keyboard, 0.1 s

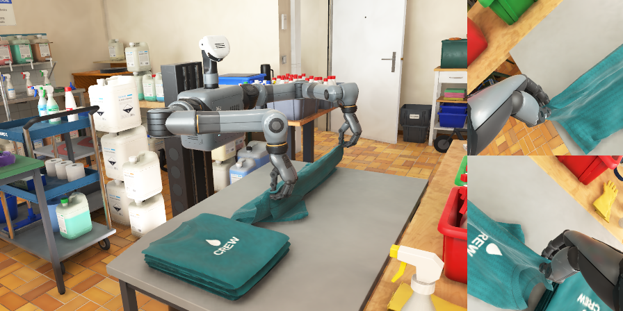R 103 467 1123, -44 85 30, 70 53 -48, 1, tips 17 43 121, 25 60 124, 6 60 124, -13 56 121. L 443 465 1614, -44 85 30, -69 -53 49, 1, tips 17 -43 121, 25 -60 124, 6 -60 124, -13 -55 121. Base. Camera 597, -2 29 96, 100 6 0

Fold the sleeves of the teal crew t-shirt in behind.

R> d5 f7 s4 x1 L> d5 f6 s3 x1
